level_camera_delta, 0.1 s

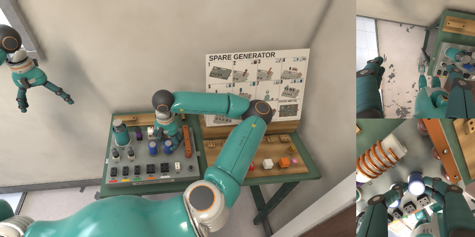R -46 705 488, 2 100 0, 91 -2 -42, 28, tips 0 -23 145, 12 22 146, -12 23 147. L -451 511 521, 0 100 0, 98 0 18, 126, tips 0 75 145, 12 -74 147, -12 -74 147. Base. Camera 1621, -1 75 66, 100 1 0

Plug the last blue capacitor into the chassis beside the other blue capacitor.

R500495500500500500504t500498500i500503500m500503500 L500500500
